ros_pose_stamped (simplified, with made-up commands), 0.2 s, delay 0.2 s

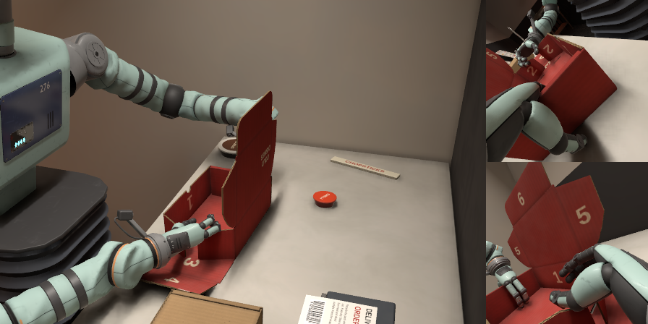R 431 43 873, -5 97 -22, 97 10 23, 24, tips 13 21 104, 18 57 106, 3 57 105. L 442 264 813, 0 -5 -100, 6 100 -5, 42, tips 13 -13 104, 18 -68 105, 4 -68 104. Base. Camera 783 -838 1467, -26 86 -44, 96 29 0
right_pose: {position: {x: 0.4306, y: 0.0427, z: 0.8726}, orientation: {x: -0.468, y: -0.626, z: -0.480, w: 0.398}}
right_gripper: {position: 0.0236}
right_thumb: {thumb_x: 0.0129, thumb_y: 0.0210, thumb_z: 0.1044}
right_index: {index_x: 0.0177, index_y: 0.0572, index_z: 0.1056}
right_middle: {middle_x: 0.0032, middle_y: 0.0572, middle_z: 0.1050}
left_pose: {position: {x: 0.4421, y: 0.2643, z: 0.8129}, orientation: {x: -0.032, y: -0.999, z: 0.027, w: 0.001}}
left_gripper: {position: 0.0424}
left_thumb: {thumb_x: 0.0126, thumb_y: -0.0129, thumb_z: 0.1038}
left_index: {index_x: 0.0177, index_y: -0.0677, index_z: 0.1047}
left_middle: {middle_x: 0.0037, middle_y: -0.0680, middle_z: 0.1045}
base: {forward: 0.0000, left: 0.0000, turn_left: 0.000}

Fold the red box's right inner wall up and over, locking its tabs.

right_pose: {position: {x: 0.4321, y: 0.0507, z: 0.8722}, orientation: {x: -0.469, y: -0.625, z: -0.479, w: 0.399}}
right_gripper: {position: 0.0243}
right_thumb: {thumb_x: 0.0127, thumb_y: 0.0214, thumb_z: 0.1050}
right_index: {index_x: 0.0176, index_y: 0.0578, index_z: 0.1057}
right_middle: {middle_x: 0.0032, middle_y: 0.0574, middle_z: 0.1049}
left_pose: {position: {x: 0.4420, y: 0.2642, z: 0.8076}, orientation: {x: -0.032, y: -0.999, z: 0.025, w: 0.002}}
left_gripper: {position: 0.0550}
left_thumb: {thumb_x: 0.0135, thumb_y: -0.0038, thumb_z: 0.1040}
left_index: {index_x: 0.0182, index_y: -0.0687, index_z: 0.1046}
left_middle: {middle_x: 0.0040, middle_y: -0.0725, middle_z: 0.1054}
